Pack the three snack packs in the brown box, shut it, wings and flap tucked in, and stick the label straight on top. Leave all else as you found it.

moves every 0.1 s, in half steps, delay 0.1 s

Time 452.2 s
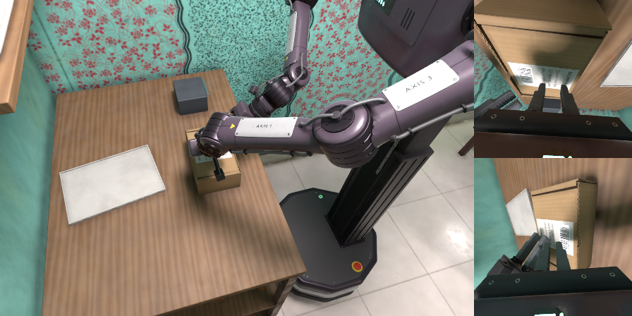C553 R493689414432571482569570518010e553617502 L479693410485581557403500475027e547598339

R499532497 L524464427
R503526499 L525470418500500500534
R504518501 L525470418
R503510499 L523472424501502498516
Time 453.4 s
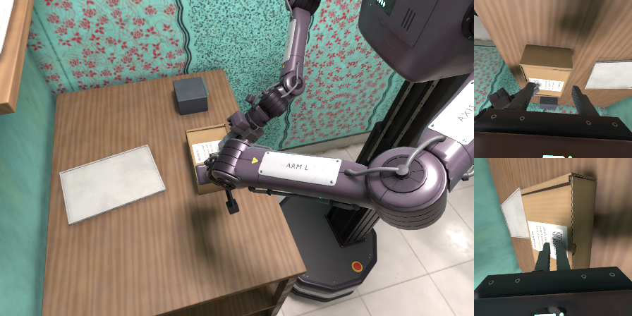C553 R491697414432571482569571518010e553619498 L487681379485581557403500474070e558590309

R504468505502500501516
R512456525
R520454548499500502537
R526458564
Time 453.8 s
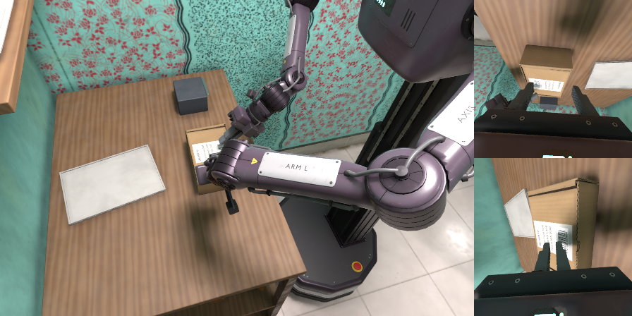C553 R492691416432571482568571518012e553617502 L487681379485581557403500474070e558590309

R527462570500500500533
R524468563
R519474550
R512486525
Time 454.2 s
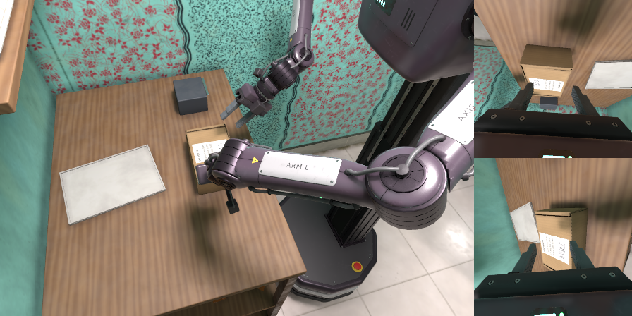C553 R498682432432571482568571518060e556603518 L487681379485581557403500474070e558590309

R505496506
hold
hold
hold
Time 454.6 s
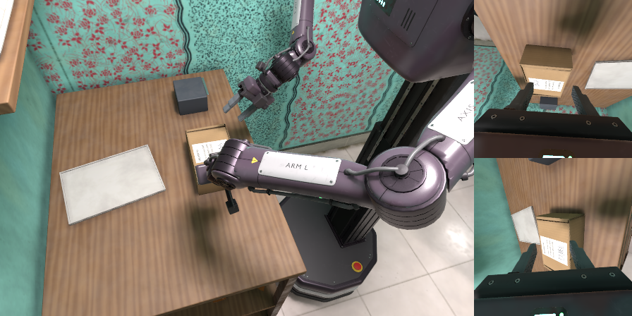C553 R499681434432571482568571518060e556603519 L487681379485581557403500474070e558590309

R503498499 L503498499
hold
hold
hold
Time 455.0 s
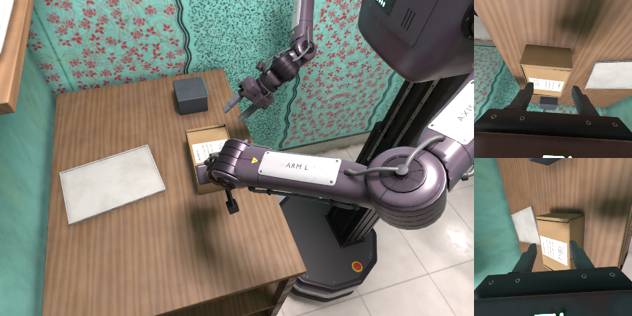C553 R499681434432571482568571518060e556603519 L487681379485581557403500474070e558590309

hold
hold
hold
hold
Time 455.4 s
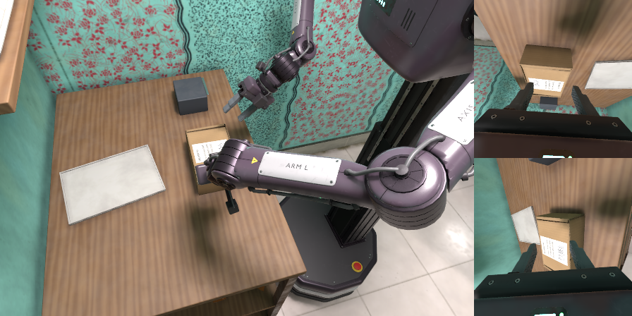C553 R499681434432571482568571518060e556603518 L487681379485581557403500474070e558590309

done
